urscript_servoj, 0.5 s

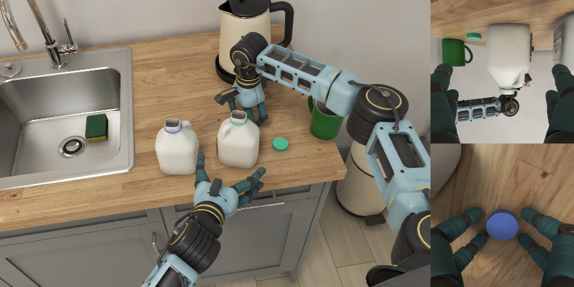R joints 82 59 -81 59 -95 90 -157, 541 -487 14, 0 0 -100, 92 -40 0, 44, tips 19 -31 130, 19 29 131, -19 28 130, -19 -28 130. L joints 71 5 -85 94 38 -29 -55, 442 -268 105, 31 -89 -34, 95 32 0, 112, tips 19 66 131, 19 -66 131, -19 -66 131, -19 66 131. Torso joints 678. Camera 171 104 782, 39 -48 -78, -80 -59 -4
servoj([1.4369, 1.0270, -1.4135, 1.0256, -1.6501, 1.5671, -2.7414]) # right
rq_move(155) # right
set_thumb([0.019, -0.031, 0.130]) # right
set_index([0.019, 0.029, 0.131]) # right
set_middle([-0.019, 0.028, 0.130]) # right
set_ring([-0.019, -0.028, 0.130]) # right
servoj([1.2364, 0.0845, -1.4842, 1.6329, 0.6691, -0.5054, -0.9622]) # left
rq_move(0) # left
set_thumb([0.019, 0.066, 0.131]) # left
set_index([0.019, -0.066, 0.131]) # left
set_middle([-0.019, -0.066, 0.131]) # left
set_ring([-0.019, 0.066, 0.131]) # left
set_torso([0.678])

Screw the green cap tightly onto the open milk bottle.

servoj([1.5763, 0.9998, -1.3813, 1.0121, -1.6780, 1.7315, -2.5818]) # right
rq_move(118) # right
set_thumb([0.019, -0.037, 0.131]) # right
set_index([0.019, 0.038, 0.131]) # right
set_middle([-0.019, 0.039, 0.131]) # right
set_ring([-0.019, -0.038, 0.131]) # right
servoj([1.2348, 0.0862, -1.4833, 1.6363, 0.6662, -0.5067, -0.9610]) # left
rq_move(1) # left
set_thumb([0.019, 0.066, 0.132]) # left
set_middle([-0.019, -0.066, 0.132]) # left
